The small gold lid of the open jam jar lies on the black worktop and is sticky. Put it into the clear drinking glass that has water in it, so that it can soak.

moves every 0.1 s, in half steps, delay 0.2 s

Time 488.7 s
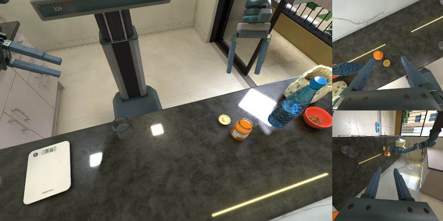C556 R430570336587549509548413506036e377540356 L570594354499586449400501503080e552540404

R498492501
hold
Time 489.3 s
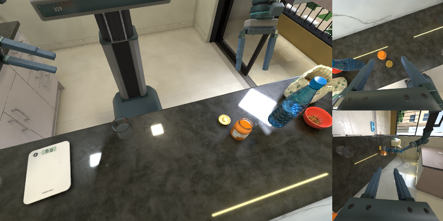C556 R430568336589545510545411505036e376540356 L573593355501584446400500498080e554540406

L497496503
hold
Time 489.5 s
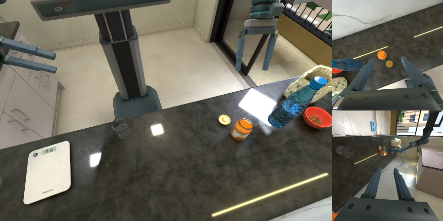C556 R430568336589545510545411505036e376540356 L573593355501584446400500498080e554540406

hold
hold
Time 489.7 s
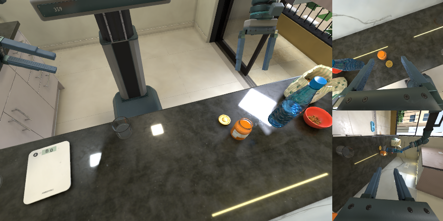C556 R430568336589545510545411505036e376540356 L573593356501584446400500498080e554540407

R497498503 L499498502
R497504503e499508502 L499504502e500508500
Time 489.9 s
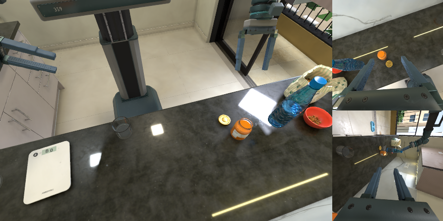C556 R430568336589545510545411505036e376540356 L573593355501584446400500498080e554540407

R499514502e500516500 L499514504e500516500
R499522502e500526500 L499524504e500526500
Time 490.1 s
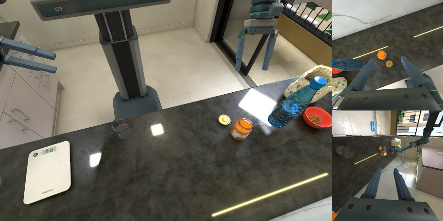C556 R429569336589545510545411505036e376540356 L573593355501584446400500498080e554540406

R499530502e500534500 L499530502e500534500
R499538502e499538502 L499538502e501538498
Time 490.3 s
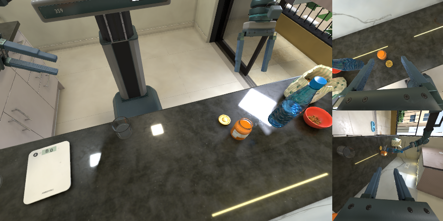C556 R430572336589545510545411505036e376543356 L573596356501584446400500498080e554543407

R499544502e502542501 L499546502e501542496
R499552504e501544502 L498552501e500544492
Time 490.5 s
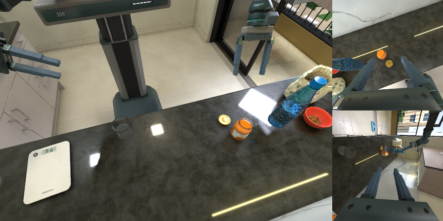C556 R430576336589545510545411505036e376547356 L573600356501584446400500498080e554547406

R499552504e503542503 L498552501e500542494
R499548502e502542501 L499550502e501542496
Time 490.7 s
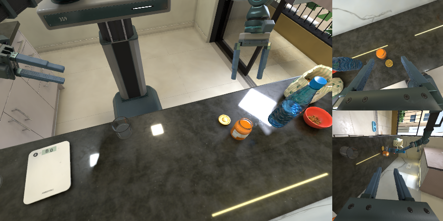C556 R430582336588546510546411505036e376552356 L573606356501585447400500498080e554552406

R498544501e500542500 L499546502e500542500
R498546501e500542500 L499548502e501542498
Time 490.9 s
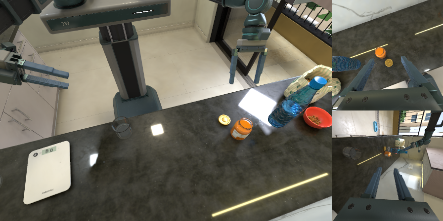C556 R430587336588547510547412505036e376557356 L573611356501585448400500498080e554557406

R499546504e499542502 L499548504e501542498
R499544504e501542502 L499548502e500542500
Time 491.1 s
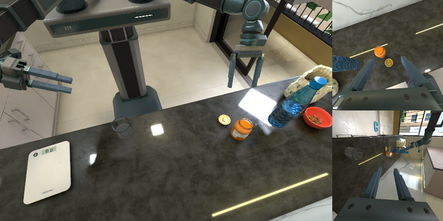C556 R430591336588547510547412505036e376560356 L573615355501585448400500498080e554560406

R499544502e500542500 L499548502e501542498
R499544502e500542500 L498548501e500542500
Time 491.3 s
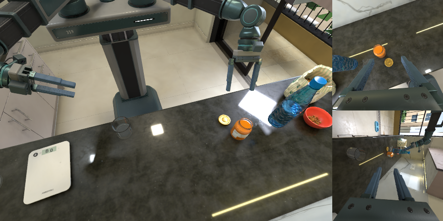C556 R430597336588547510547412505036e376567356 L573621356501585448400500498080e554567406

R499546502e500542500 L498548501e500542500
R499546502e499542502 L499548502e501542498
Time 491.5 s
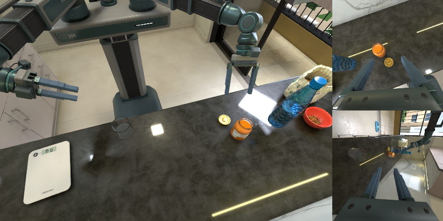C556 R430602336588547510546412505036e376572356 L573626356501585448400500498080e554572406

R499544502e499542502 L499548502e500542500
R499544504e499542502 L499548502e500542500
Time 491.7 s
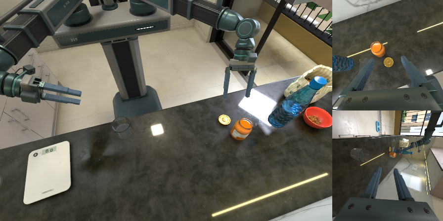C556 R430607336588547510547412505036e376577356 L573631355501585448400500498080e554577406

R497544503e499542502 L499548502e500542500
R498548501e500542500 L499550504e501542498
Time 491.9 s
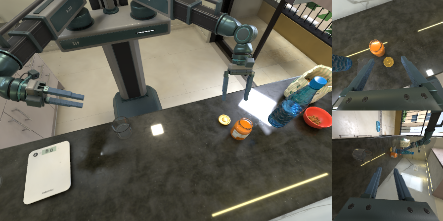C556 R430612336588547510546412505036e376582356 L573636355501585448400500498080e554582406

R499546502e500542500 L499548504e500542500
R499546502e502542501 L499548502e501542498
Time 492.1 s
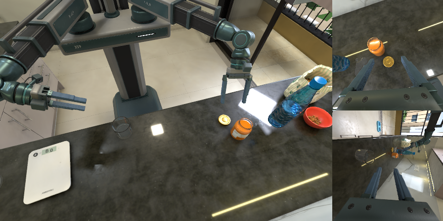C556 R429617336588547510547412505036e376587356 L573641356501585448400500498080e554587406

R499546502e500542500 L499548502e501542498
R499544502e500542500 L499548502e501542498
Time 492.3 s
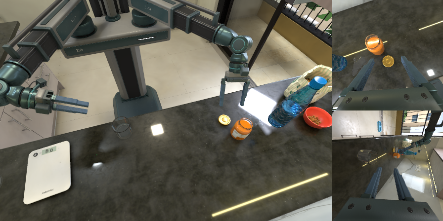C556 R430622336588547510547412505036e376592356 L573646356501585448400500498080e554592406

R499544502e499542502 L499548502e501542498
R499544502e499542502 L499546502e500542500
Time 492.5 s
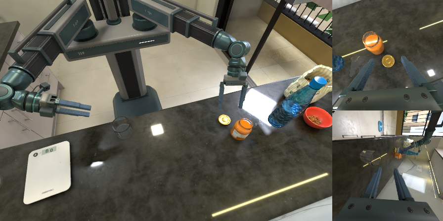C556 R430627336588547510547412505036e376597356 L573651356501585448400500498080e554597406

R499544502e499542502 L499548502e500542500
R497542503e499542502 L499546502e500542500
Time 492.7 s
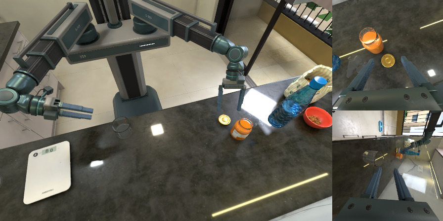C556 R430632336588547510546412505036e376602356 L573656356501585448400500498080e554602406

R498536501e498542501 L498540501e499542504
R499528502e498538501 L498530501e498538506
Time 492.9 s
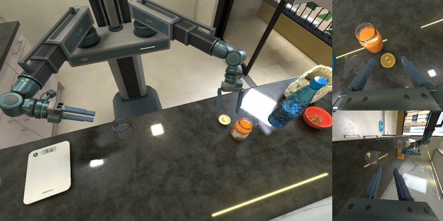C556 R430637336588546510546411505036e376607356 L573661356501585448400500498080e554607406

R499518502e499524502 L499520502e499524502
R499508502e499512502 L499508502e500512500
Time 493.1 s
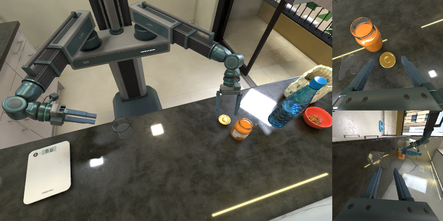C556 R430641336589545510545411505036e376612356 L573665355501584446400500498080e554612406

hold
hold
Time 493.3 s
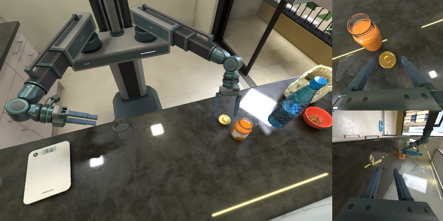C556 R430642336589545510545411505036e376613356 L573666355501584446400500498080e554613406

L501512502513500499500
L502526501527500501500
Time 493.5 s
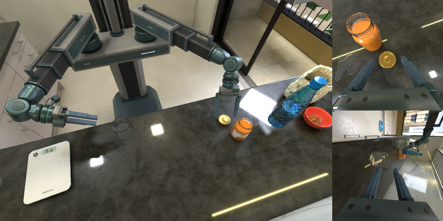C556 R430642336589545510545411505036e376613356 L573666355501584446400500498080e554613406

L503530497533500500500
L502528499535500501500
